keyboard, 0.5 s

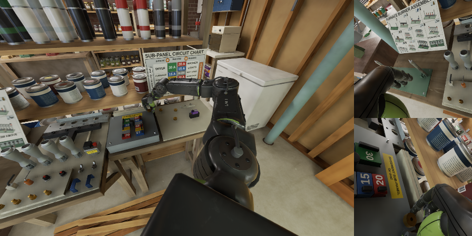R -174 447 611, -2 99 13, -91 -7 40, 17, tips 15 25 124, 15 70 125, 7 45 63, -10 43 56, -22 42 51. L -550 210 60, 0 100 0, 88 0 -48, 96, tips 15 12 123, 21 -106 124, 4 -106 125, -13 -107 122, -28 -104 102. Base. Head -61 40. Camera 1356, 0 64 77, 100 0 0

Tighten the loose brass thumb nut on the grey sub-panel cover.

R> a1 f1 w2 k7 e21 j1 thumb 0 -2 0 middle 0 0 8 ring 0 -1 5 little 0 -1 3
